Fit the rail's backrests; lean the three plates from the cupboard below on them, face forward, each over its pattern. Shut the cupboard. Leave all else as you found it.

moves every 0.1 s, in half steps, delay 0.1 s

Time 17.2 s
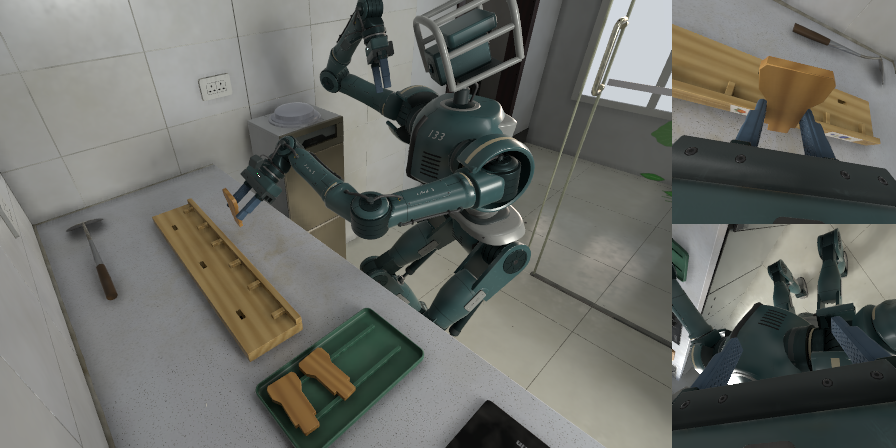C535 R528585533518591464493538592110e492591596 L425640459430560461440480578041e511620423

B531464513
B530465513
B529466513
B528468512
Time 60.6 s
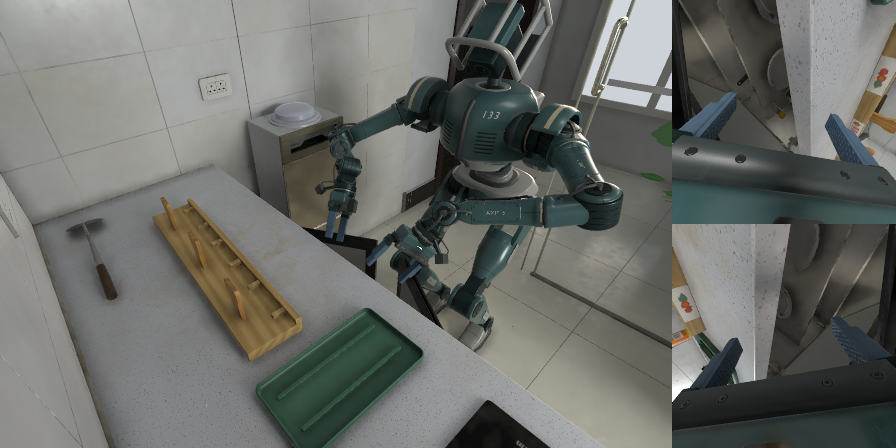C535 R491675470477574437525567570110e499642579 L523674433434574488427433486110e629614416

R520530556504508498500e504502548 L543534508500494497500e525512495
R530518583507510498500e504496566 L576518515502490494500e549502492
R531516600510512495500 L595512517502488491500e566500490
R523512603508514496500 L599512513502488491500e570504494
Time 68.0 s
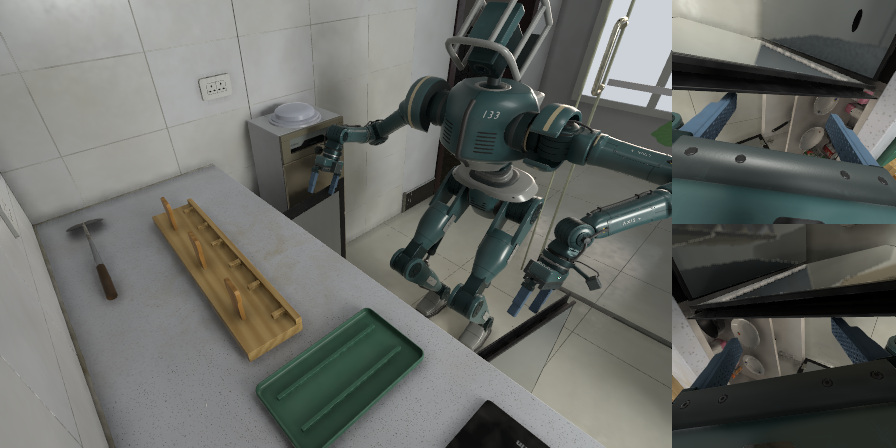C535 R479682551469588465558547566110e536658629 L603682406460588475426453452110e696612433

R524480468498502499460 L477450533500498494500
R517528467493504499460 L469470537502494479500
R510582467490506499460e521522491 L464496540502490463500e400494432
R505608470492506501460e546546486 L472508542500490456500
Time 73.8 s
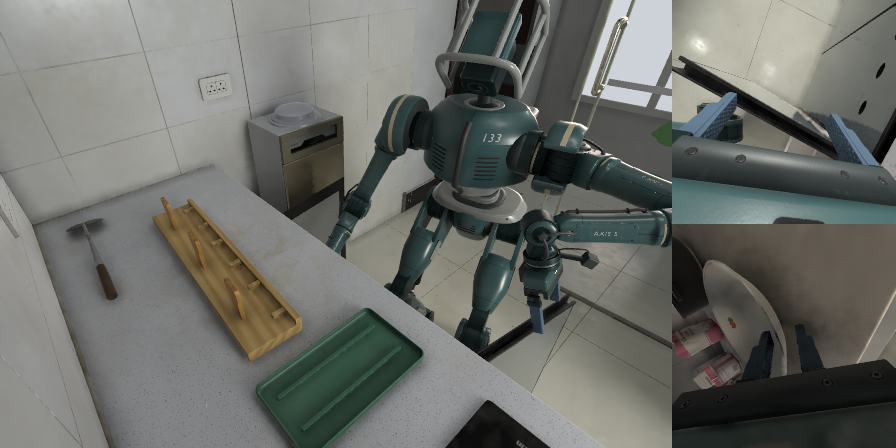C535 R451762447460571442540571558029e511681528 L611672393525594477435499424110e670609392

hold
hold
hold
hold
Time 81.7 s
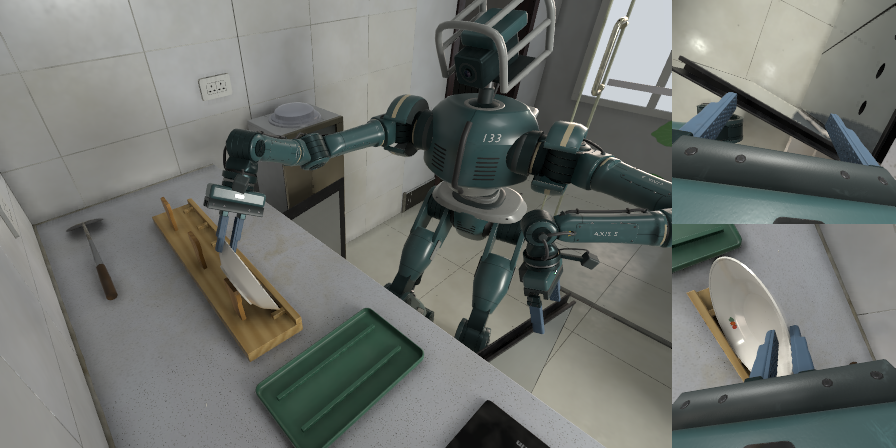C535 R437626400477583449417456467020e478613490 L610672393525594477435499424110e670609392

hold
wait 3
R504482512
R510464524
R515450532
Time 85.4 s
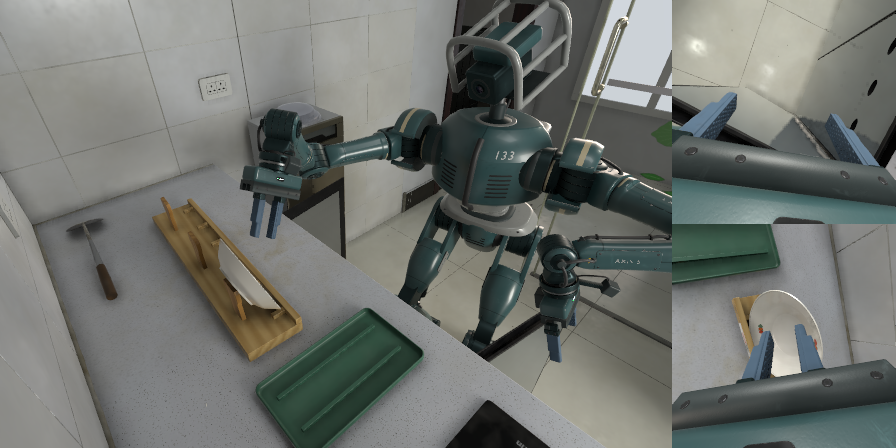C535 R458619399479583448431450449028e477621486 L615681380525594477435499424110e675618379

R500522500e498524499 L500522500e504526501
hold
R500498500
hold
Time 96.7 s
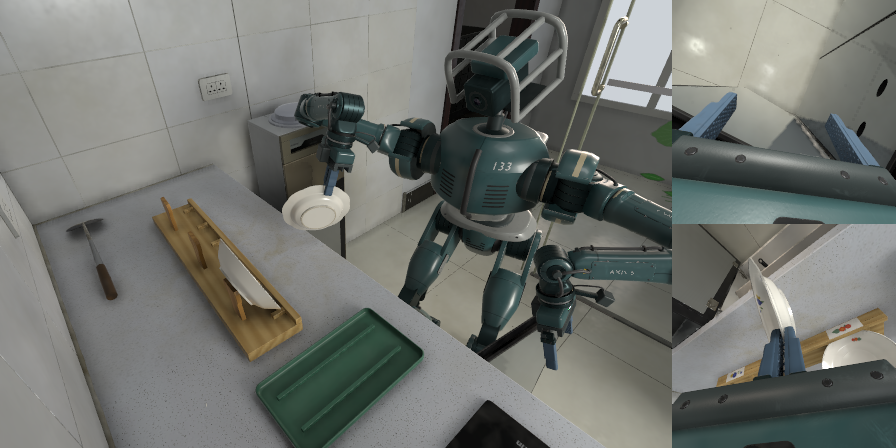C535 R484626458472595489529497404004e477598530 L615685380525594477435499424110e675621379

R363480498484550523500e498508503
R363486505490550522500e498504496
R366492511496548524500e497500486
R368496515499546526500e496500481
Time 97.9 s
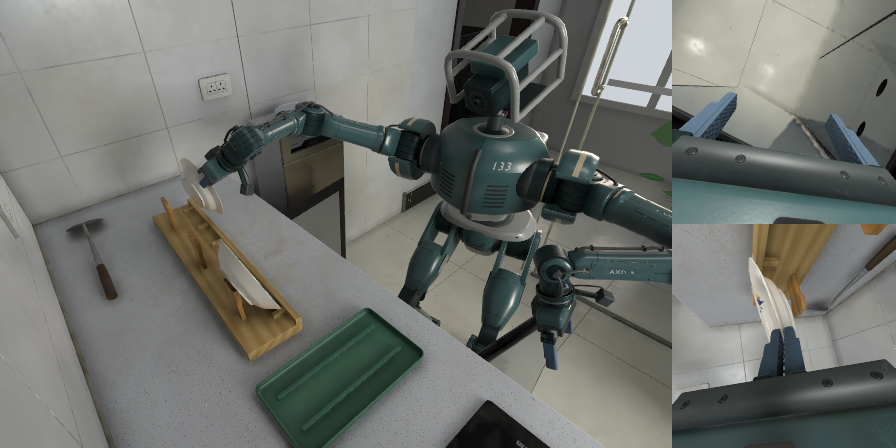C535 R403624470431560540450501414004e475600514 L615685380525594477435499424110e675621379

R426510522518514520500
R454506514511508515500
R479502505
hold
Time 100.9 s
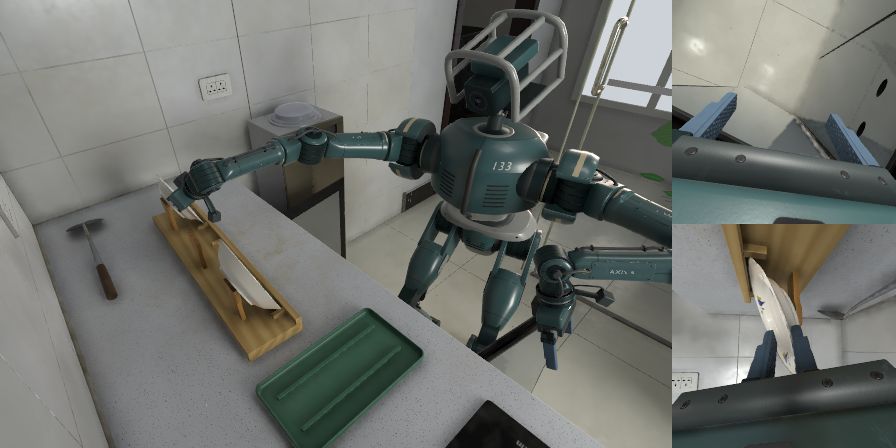C535 R388636470440559554446519418020e477608491 L615685380525594477435499424110e675621379

hold
hold
R514484487 L477486494497496501460
R530470474 L452468489499494502460
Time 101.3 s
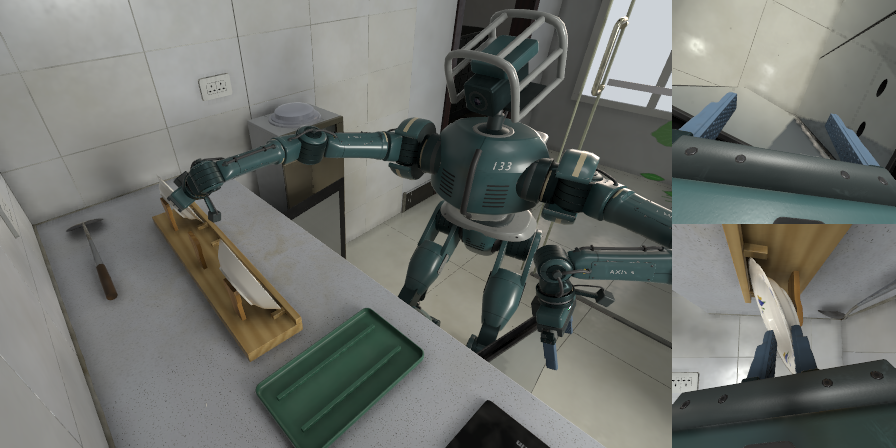C535 R389636470440559554446519418020e477608491 L615685380525594477435499424110e675621379

R539464464497502501500 L428448481504494508460
R542468464492506504480 L413434478511496515460
R545486463473516518500 L406426471519504525460
R544506465455528530500e494488533 L410428465525512534460
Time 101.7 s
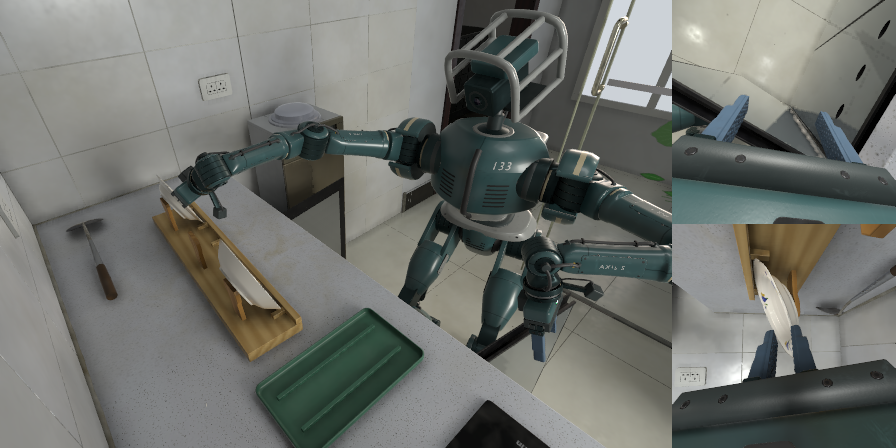C535 R396630463440560553444516419014e478604490 L601675376521596481439498421078e664617375

R546516466444536535500e493494534 L430442464523514533460
R548518465441538537500e491500530 L452462467516514526460
R549520464438540537500e491508530 L476480478509508516460
R548520465437540532500e492508521 L493494493501502506460
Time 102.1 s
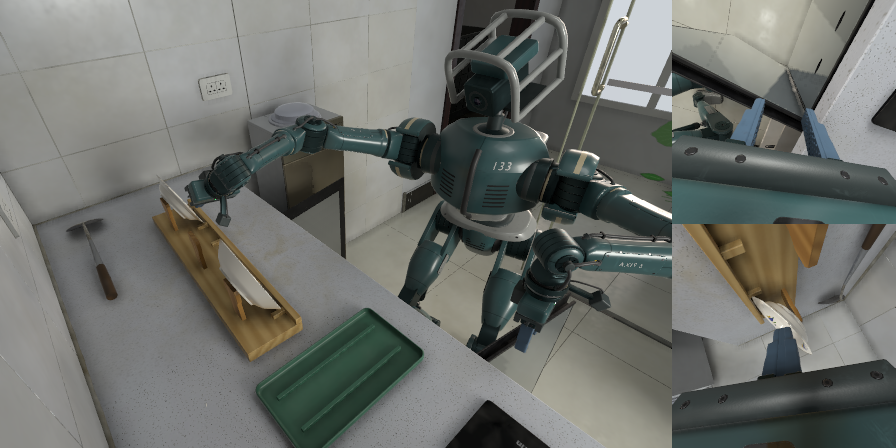C535 R406632456436563544428471437000e476603497 L585662369498600496432496426042e662615375

R551518462435540530500 L500500500499500502467
R551516462435540528500
R552516460434542525500
R551516462434542522500
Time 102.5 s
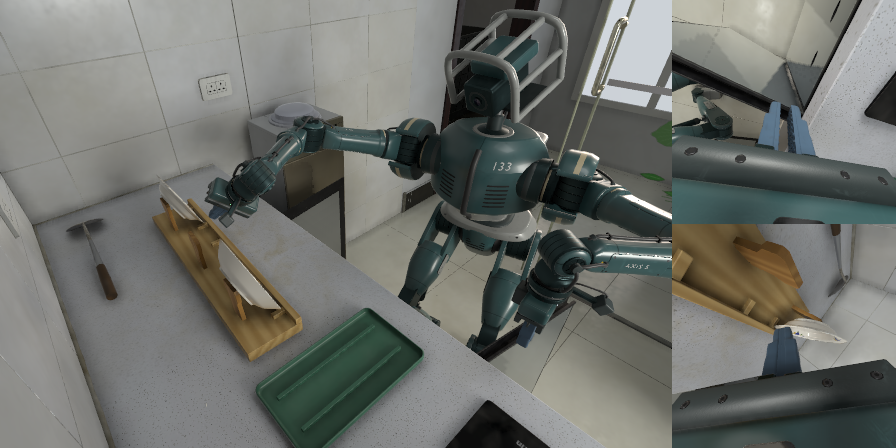C535 R417636448432566533427434482000e475605501 L584661368495600497432495427006e662615375

R551516462433542519500
R551516462431542515500e496512502
R552514460432540511500
R553514462431540508500
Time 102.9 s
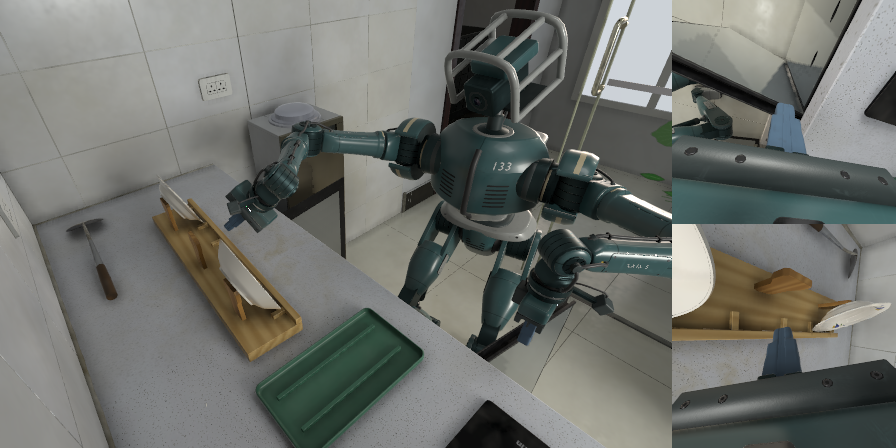C535 R428639439431569520441429539000e474609502 L584661368495600497432495427000e662615375

R551516465432542504500
R550514467432542499500
R550514467433540495500
R549514468432540492500
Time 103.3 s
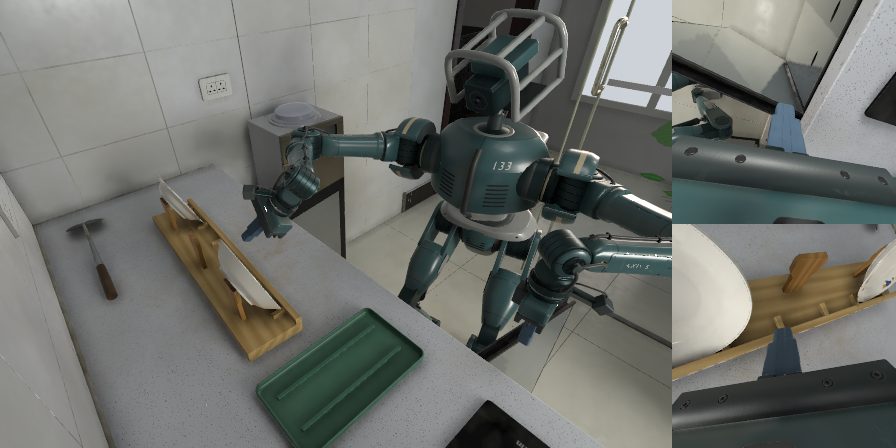C535 R440642431432573505463460584000e473613502 L584662368495600497432495427000e662615375

R547516471433540488500e497516508
R545514473435538484500e496518512
R546514476437538478500e495528514
R545516478438538474500e496528512
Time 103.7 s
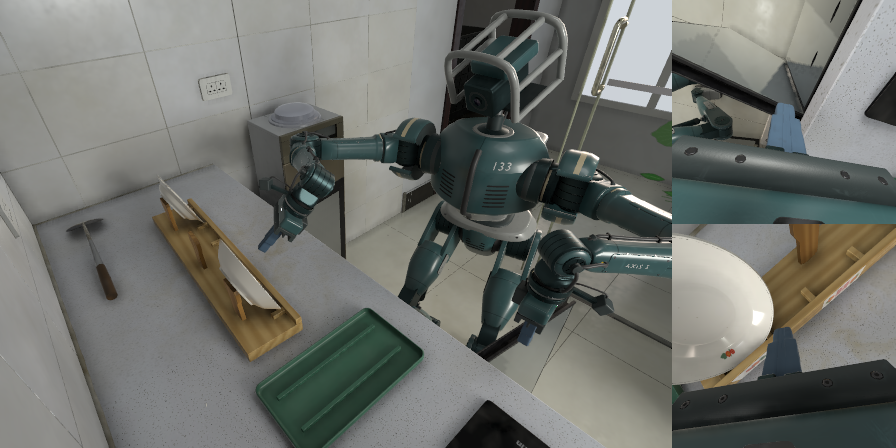C535 R450645425437576487490508599000e472618504 L585662368495600497432495427000e662615375

R545516478439538472500e496528517 L500502500
R545516478441538469500e497526518
R543512481443536466500e498528520 Le500502500
R540514484446534465500e498532523
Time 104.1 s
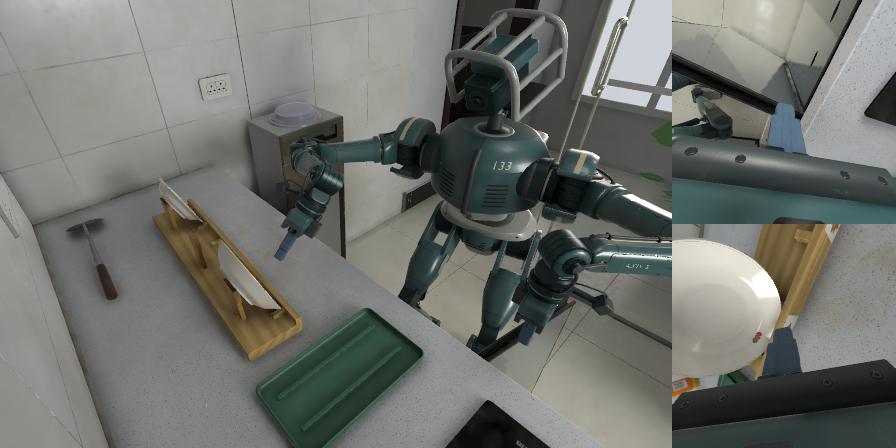C535 R460648420446578468523550584000e471624507 L584662368495600497432495427000e662615375

R532510486457528470500e499526519
R522508489469520478500e500516514
R512504494482510487500
hold
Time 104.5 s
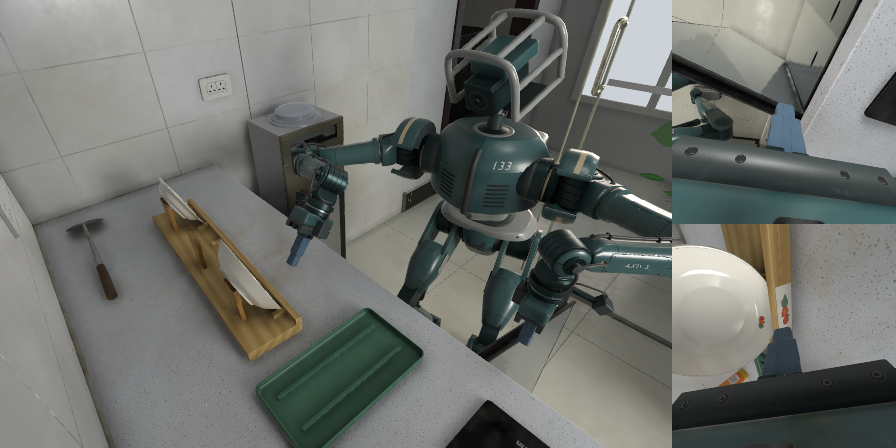C535 R467650417455576454551565557000e471629511 L584662368495600497432495427000e662615375

R500500500
hold
R500500500 B499500500
B493497496
B482493488
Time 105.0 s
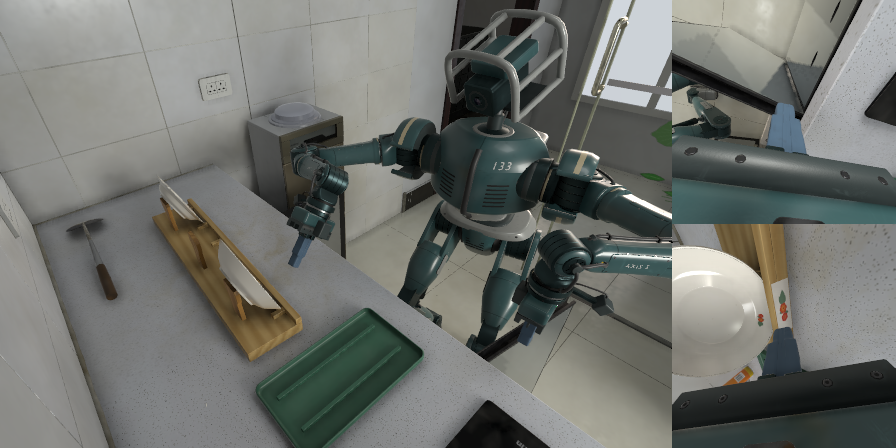C535 R468651417456576452553565554000e472629513 L585662368495600497432495427000e662615376

B468489480
B457486473
R501498503500500500500 B449483469
B444482466
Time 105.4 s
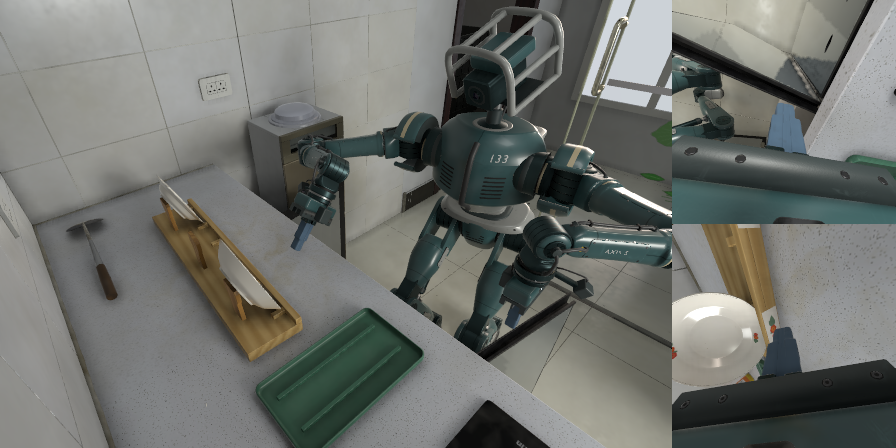C535 R468651441452576455556565551000e479629540 L581662385495600497427495432000e659615389

B442481465
B443482465
B449483468
B457486473
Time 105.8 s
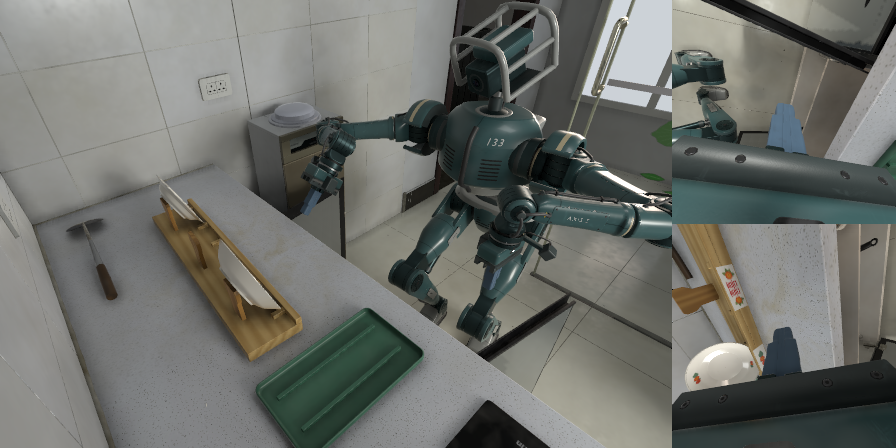C535 R471650475449576460561565545000e490629568 L579661409495600498421495439000e657615403

B468490480
B482494488
hold
R499502497
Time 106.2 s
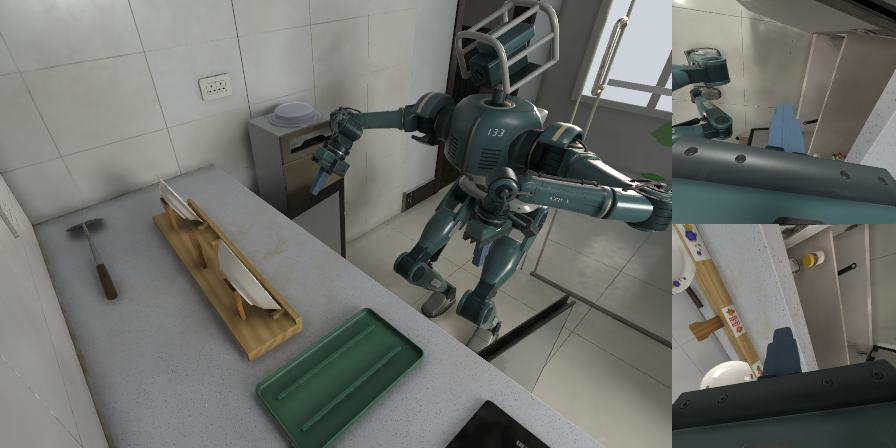C535 R476650498446576463563565541000e500629590 L579661425495600498417494444000e656615414

hold
hold
hold
hold
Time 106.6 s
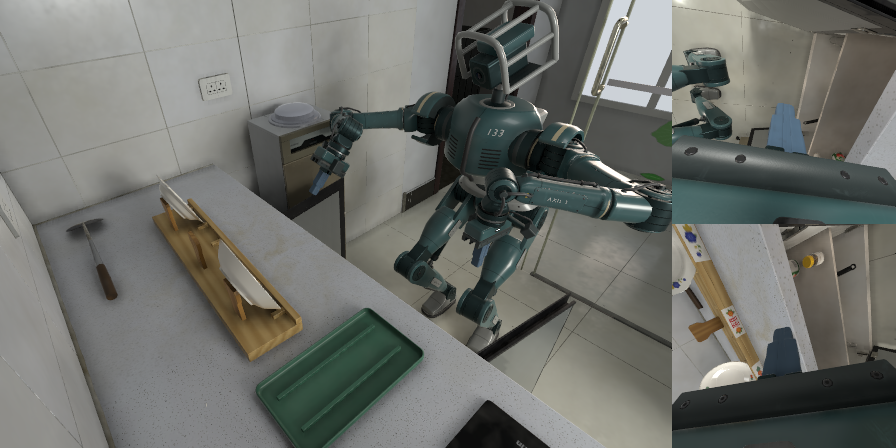C535 R475650498446576463564565541000e500629590 L578662425495600498417495444000e656615414

hold
E510512
E530537
E552564
E563577
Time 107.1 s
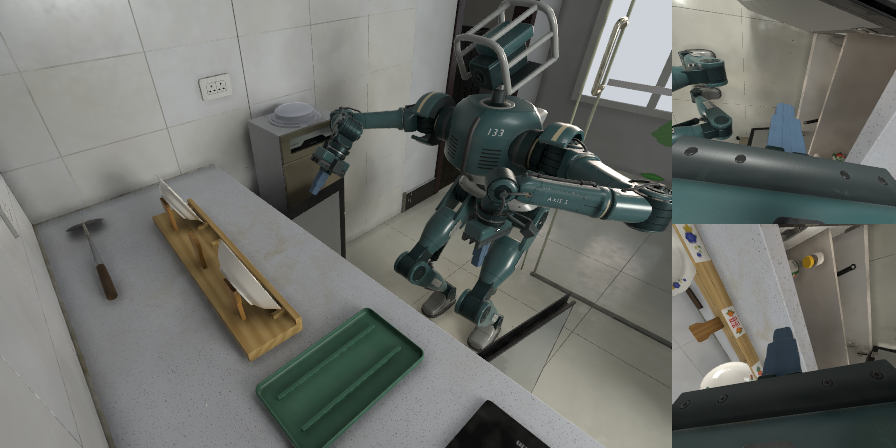C535 R475650498446576463564565541000e500629590 L578662425495600498417495444000e656615414

E556567
E535542
hold
hold
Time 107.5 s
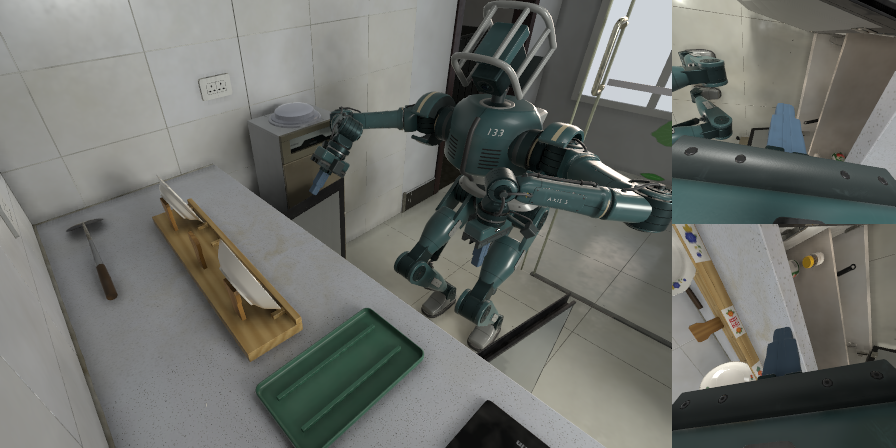C535 R475650498446576463564565541000e500629590 L578662425495600498417495444000e656615414

hold
hold
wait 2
Re500508500
Re502528488
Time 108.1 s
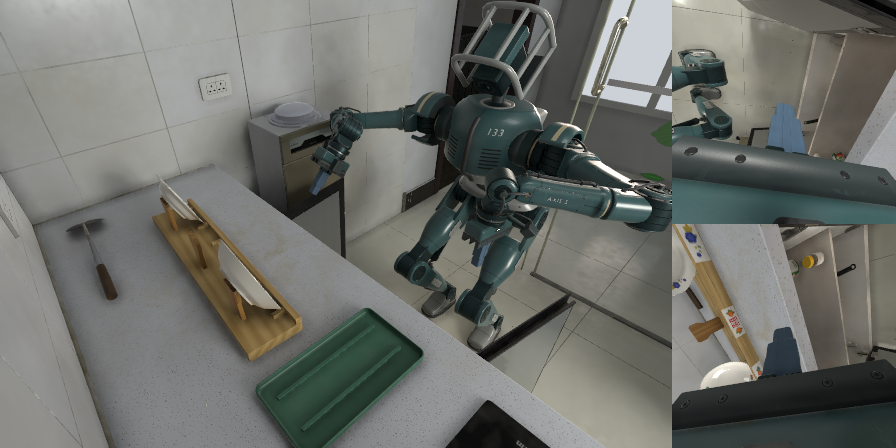C535 R475650498446576463564565541000e500629590 L578662425495600498417495444000e656615414

Re504548483
Re505550481
Re508554478
Re510556472
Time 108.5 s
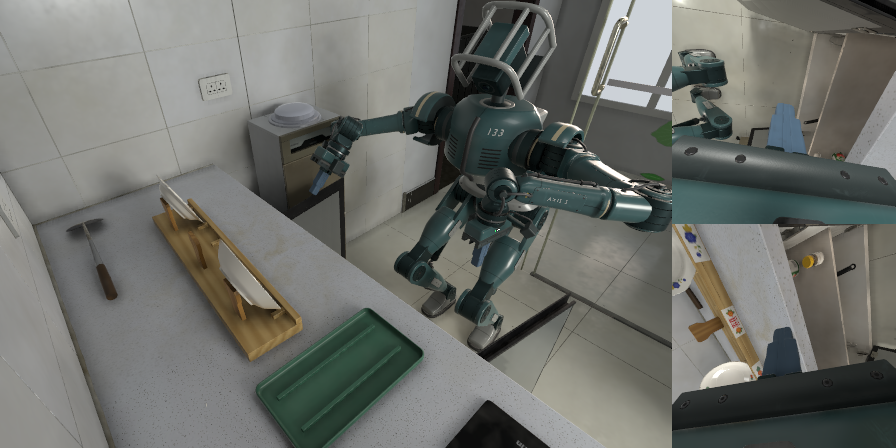C535 R475650498446576463564565541000e500638587 L578662425495600498417495444000e656615414

Re514560470
Re516556467
Re519552464
Re523554459
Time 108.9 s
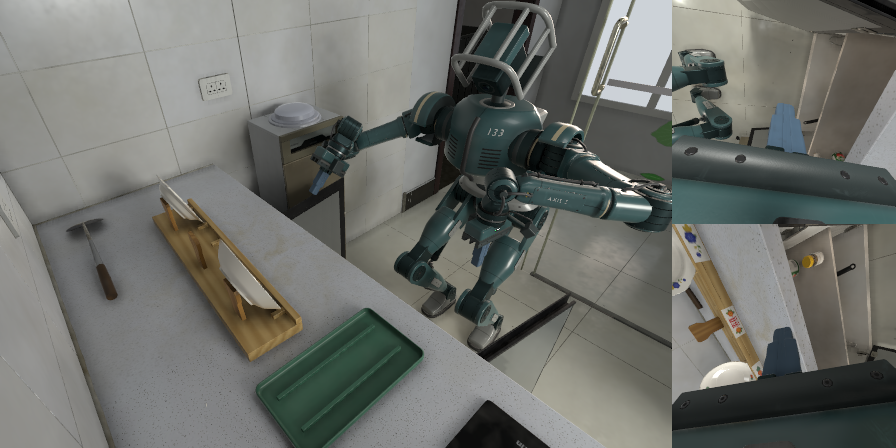C535 R475650498446576463564565542000e504653579 L578662425495600498417495444000e656615414

Re519542467
hold
hold
R499500504 L501502496502500501500
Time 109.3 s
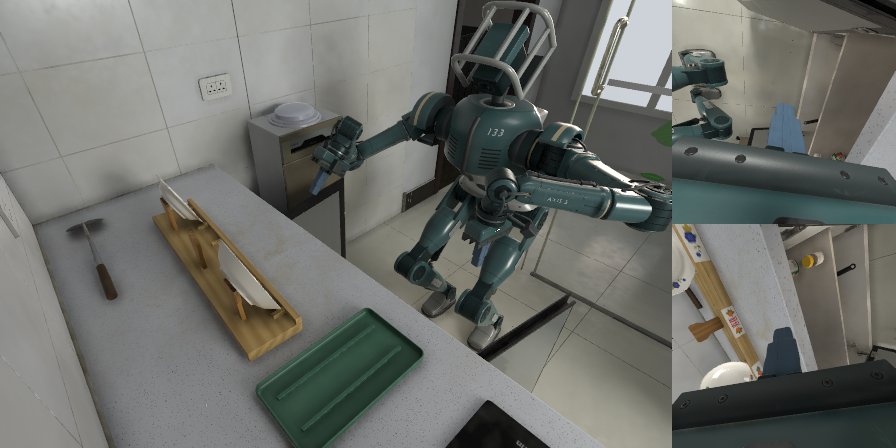C535 R475650498446576463564565541000e507658574 L578662425495600498417495444000e656615414

R497504526496502492500 L506516479508502506500
R496510553491504482500 L513530459513506513500
R493518582486508476500e509510587 L523544434512508523500
R488528604483512471500e518508617 L535552415508510532500
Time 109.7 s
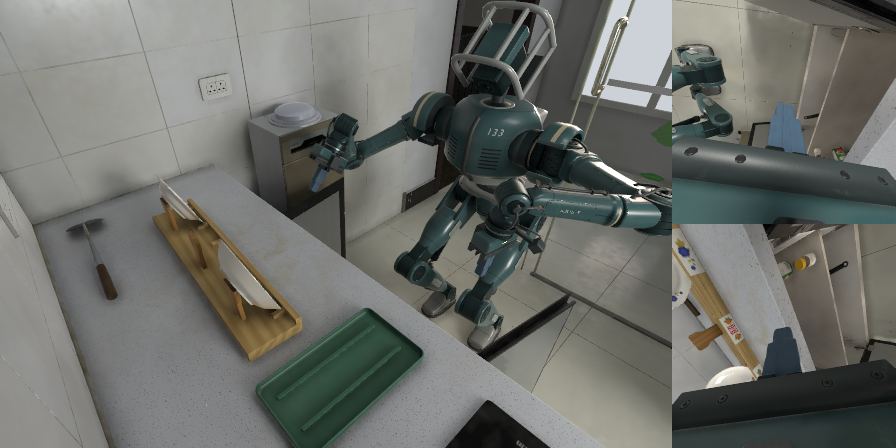C535 R475652506452578461570561537000e507660579 L580666419488599505416493446000e660618414

R487540612480518471500 L559550411494506536500
R488552608482522478500 L578538419478502536500
R486560607490522487500 L598526432468498531500
R483562607499518494500 L607518450461492523500
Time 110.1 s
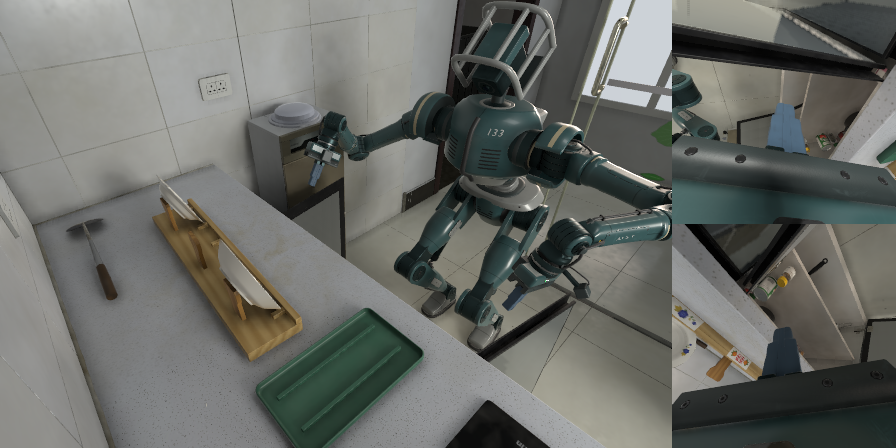C535 R472661530461581456584551519000e515663605 L595676400463593498419467451000e684624421

R479562612512512502500 L600522468465490515500
R478558616524504509500 L583530480471490510500
R478548616534496515500 L547546489483494505500
R481544610537490514500 L514560498
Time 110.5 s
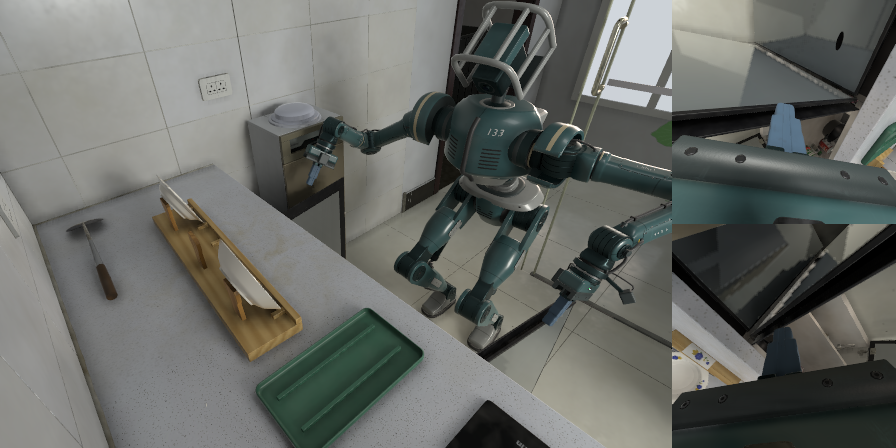C535 R468674554456583467583552519000e529666623 L614682394454585474427447457000e707623437

R486552578530492511500e545520521 L494556511
R493562543518496507500 L484542523500498500500
R500568516507496503500 L477522535
R507564498503496500500 L471508546500500500500
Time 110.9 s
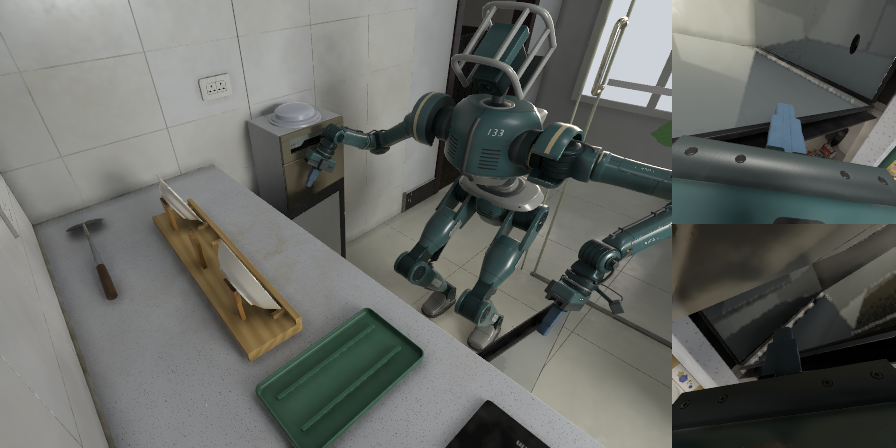C535 R465685568451584479578554533000e539669629 L613692397454585473427447457000e706623437

R521542481500490500500 L468504549499502502500
R535518469500484500500 L464502548497502503500
R542502464500482500500 L453502555497502507500
R543500460500480500500 L441502563494506511500
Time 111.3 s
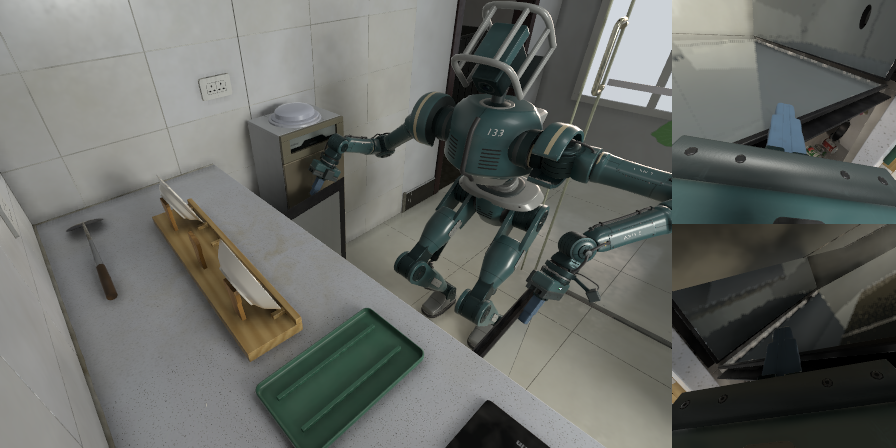C535 R471692564453584475574554540000e544673629 L605693407452583472428444458000e704624434

R544500458499480502500 L430502564494508513500
R545502454496482505500e509504502 L422502558493506515500
R548502441494482508500e511508499 L416504553493506515500e427520454
R548502434492480509500 L418504544493506515500
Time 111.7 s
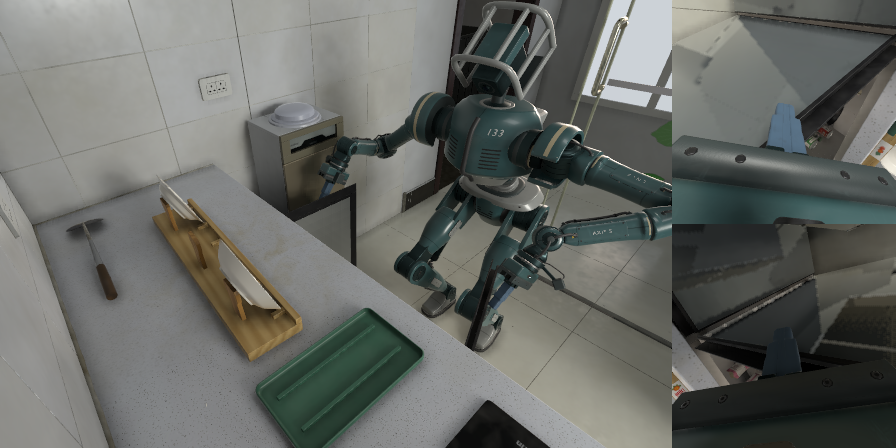C535 R480693554455583467567556549000e546674629 L590693421443576470433435465000e695627427

R531500455494488508500 L447500524494504511500
hold
hold
R499500502 L500500500
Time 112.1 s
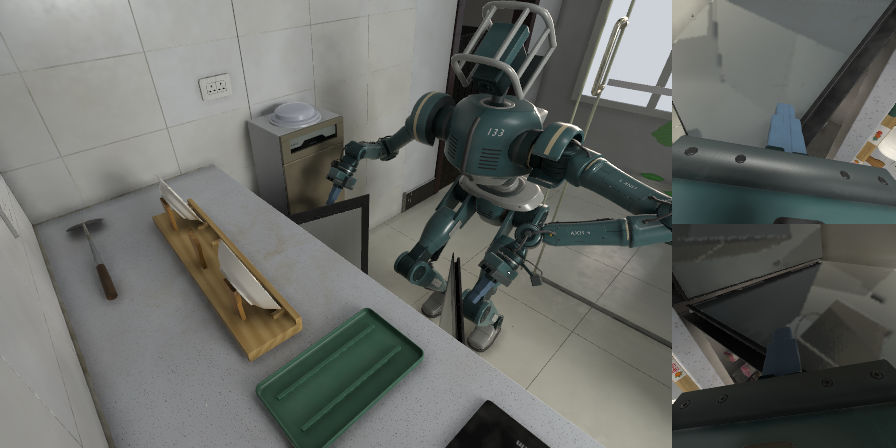C535 R486693547454580461561561551000e547676628 L581693425437572469436430468000e684630421

hold
hold
L500500497
R498500499
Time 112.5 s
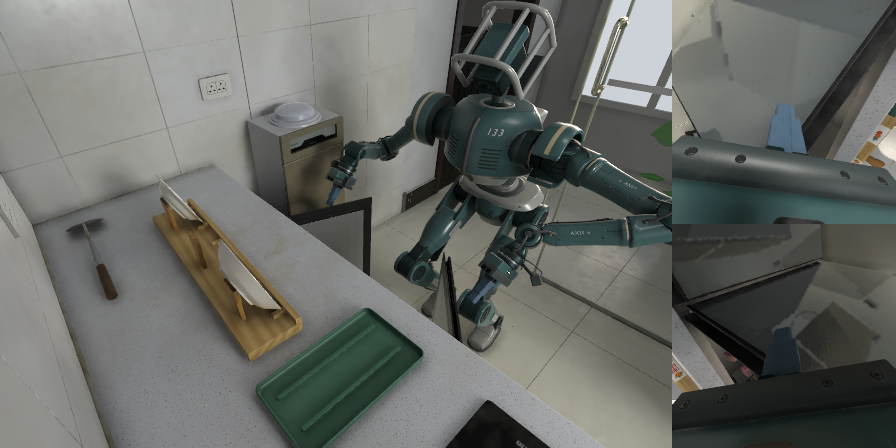C535 R486693547454580461561561551000e548676628 L581694425437572469436430468000e684630421

L500500497
hold
hold
R517502463496490505500 L461502510498502506500
R535504425490482510500 L421504519494502511500
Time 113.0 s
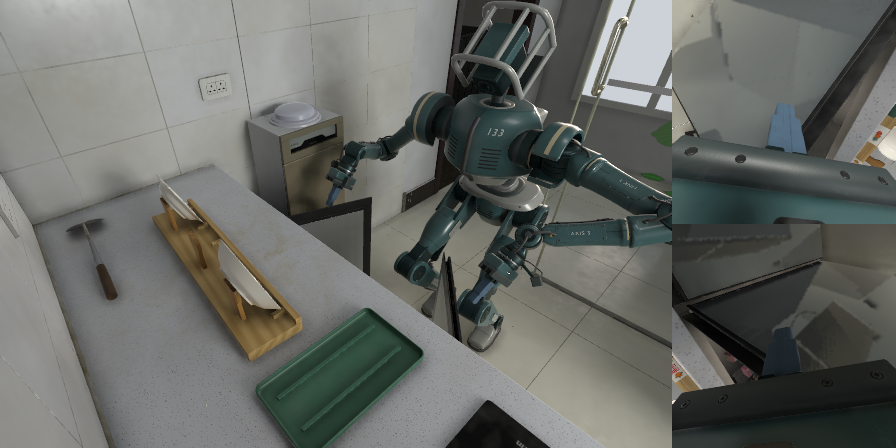C535 R485693547454580461561561551000e547676628 L581694425437572469436430468000e684630421

R536504408487478513500 L404504518492498514500
R531502401486478512500 L403502512492494517500
R518502401486482512500 L401502502492490517500e396536488
R512504402486484512500 L403500493493486515500
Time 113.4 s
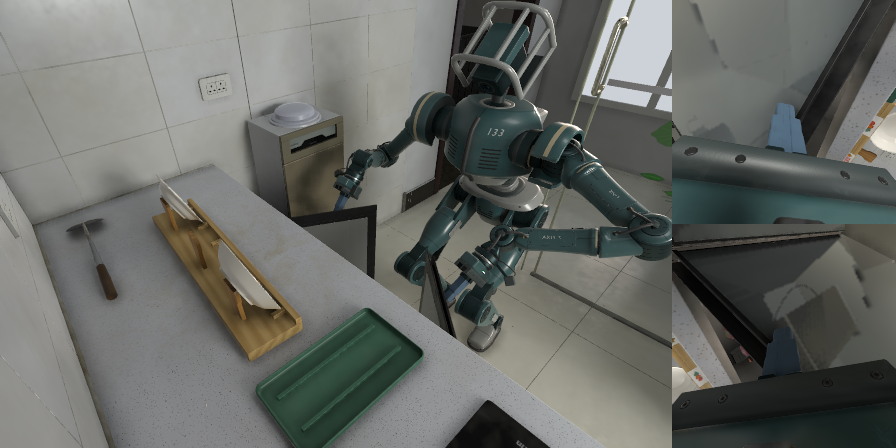C535 R492693529454572448548569554000e546681620 L562694428431563465443423471000e665637416

R502504404487492510500 L406500483492484514500
R494502405487502510500e494536421 L409498476492484514500
R484500408487508510500 L417500469492484514500
R477500410487510510500 L425498465493486512500
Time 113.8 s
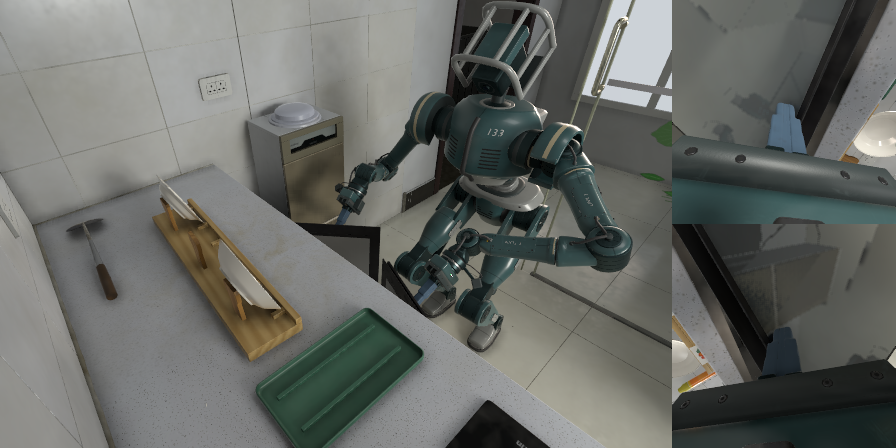C535 R492694508451563439539578549000e544689605 L541694425430553453455415471000e645645417

R469500411487512510500 L446500472494490508500
R462500416488514511500 L464500478496494505500
R458498425488514511500 L472500480499494502500e475498506
R459498436490510510500 L474498482499496502500e475494506
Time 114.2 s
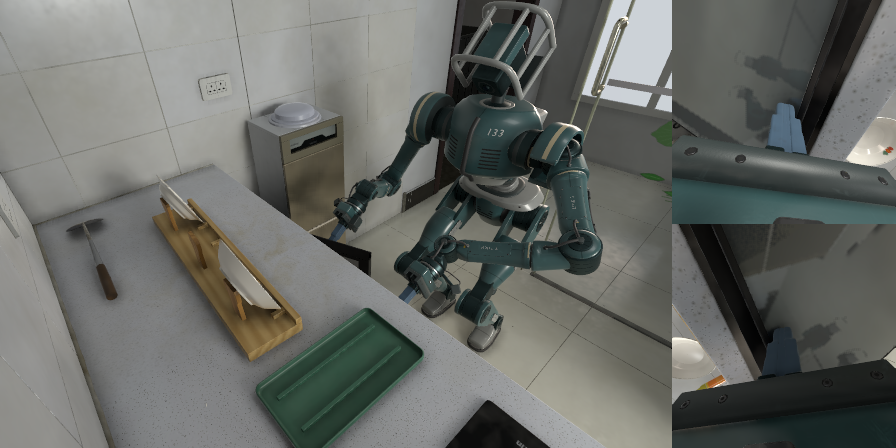C535 R486694488441553439536585538000e546695585 L529695419430547445463411471000e634649420

R465500454493508505500 L475498483499496502500
R473500470497506503500 L483502486500496500540
R476500478499506502500e490496474 L505498504500498500540
R478500480499504502500 L530494527500500500540
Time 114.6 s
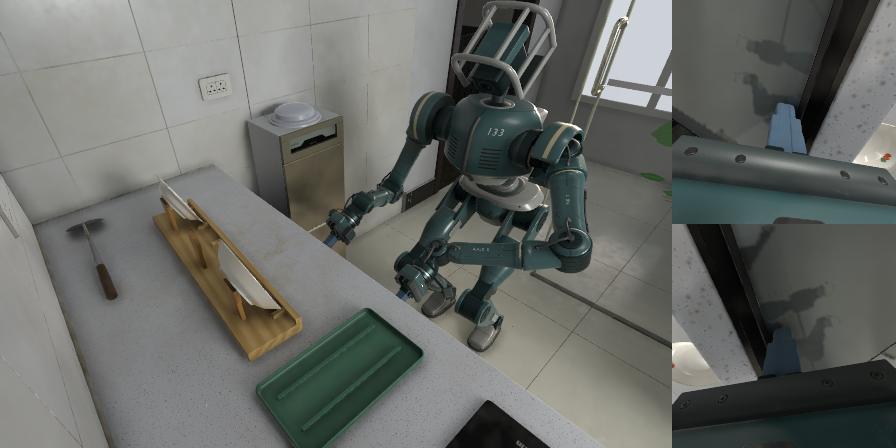C535 R478694477435547441534588532000e546695573 L523694415432546443465411470002e629648421

R479500478499504502500 L547490540500500500539
R485500483499504502540 L552492544
R507498503500502500540 L549494542
R530492527500500500540 L539494534e515500497
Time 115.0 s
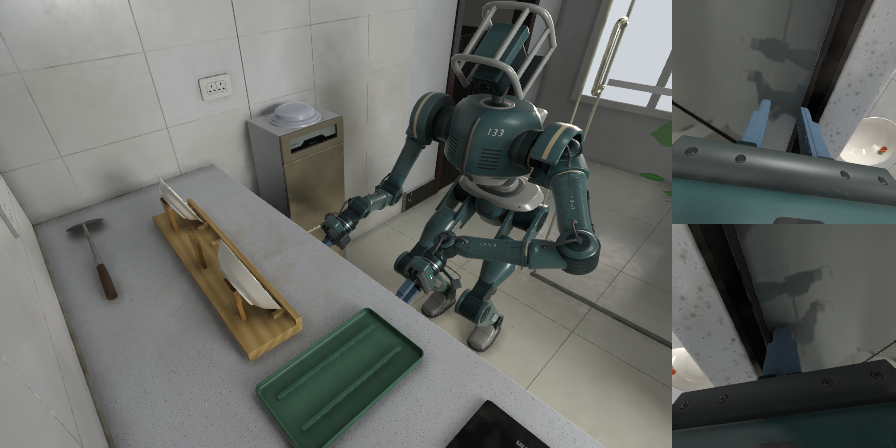C535 R474694473432545442534589530000e544694567 L532693423432546443465411470038e634649420

R546492542500500500540 L524496522e507496498
R550492546500500500534
R547494543e527512543
R541496535e522510536
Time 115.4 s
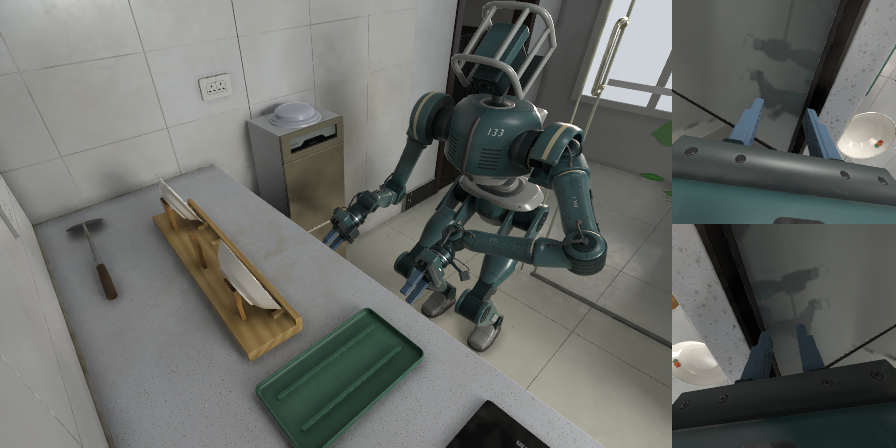C535 R483693480432545442534589530035e550697574 L538692428432546443465411470050e637649419

R523496519e515504520
R508498506e505500507
hold
hold
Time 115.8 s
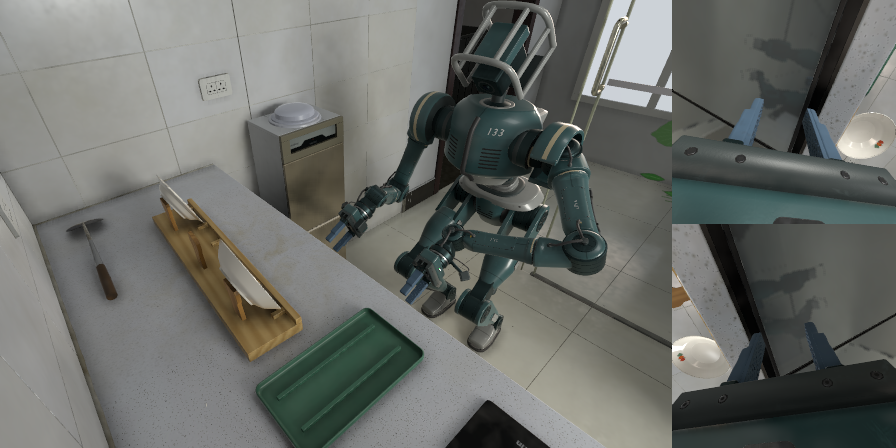C535 R488692485432545442534589530051e553698579 L538692428432546443465411470050e637648419

R496484517496498502540 L513498513504502514500
R490464538489498504540 L527492527512504530500
R486444558485496506540 L544486541520506545500
R481430572482494506540e479482581 L557482551525510556500
